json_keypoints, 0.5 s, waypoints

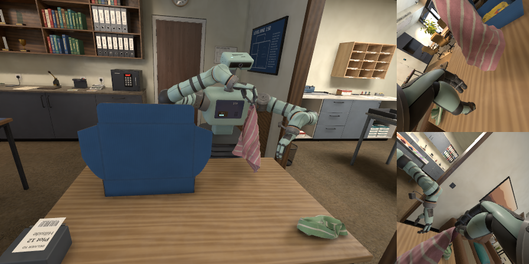R 497 -15 402, 21 37 -91, 45 79 42, 0, tips 13 36 103, 19 43 105, 4 37 102. L 525 159 152, 0 0 -100, -65 76 0, 33, tips 12 -16 105, 18 -61 105, 3 -62 105. Base. Camera 1302 -373 566, -93 14 -35, 13 99 5
{"right": {"points": [472.1, -59.4, 510.4, 492.4, -23.0, 397.4, 501.4, -7.3, 405.8], "thumb": [13.0, 36.4, 102.9], "index": [18.9, 42.7, 105.2], "middle": [4.1, 37.0, 102.1]}, "left": {"points": [525.0, 158.3, 271.8, 508.1, 178.6, 151.8, 542.3, 138.5, 151.8], "thumb": [12.3, -16.4, 104.6], "index": [17.6, -61.4, 105.1], "middle": [3.4, -62.0, 105.3]}, "base": [0.0, 0.0, 0.000]}

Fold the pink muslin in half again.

{"right": {"points": [472.2, -59.2, 510.5, 492.3, -22.9, 397.5, 501.4, -7.2, 405.9], "thumb": [15.5, 55.7, 93.2], "index": [15.7, 26.6, 97.1], "middle": [4.2, 35.3, 101.2]}, "left": {"points": [524.9, 158.3, 271.8, 508.0, 178.7, 151.8, 542.3, 138.4, 151.8], "thumb": [12.3, -16.3, 104.4], "index": [17.6, -61.9, 105.4], "middle": [3.5, -61.8, 104.5]}, "base": [0.0, -0.1, 0.000]}
